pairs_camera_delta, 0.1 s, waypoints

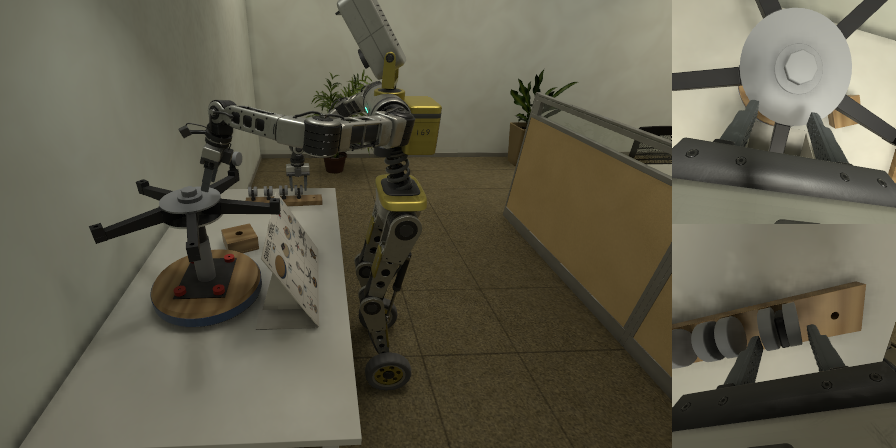R -185 -177 1805, -1 89 46, 99 -5 11, 56. L -365 -120 1043, -35 82 45, -5 -50 87, 62. Base. Camera 839, 1 -86 -51

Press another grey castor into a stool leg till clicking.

R: position x=+0 y=+21 z=+12 rotation rx=+0.1 ry=+0.0 rz=+0.1 | L: position x=+0 y=+1 z=+0 | base forward=+0 left=+0 turn_left=+0.0
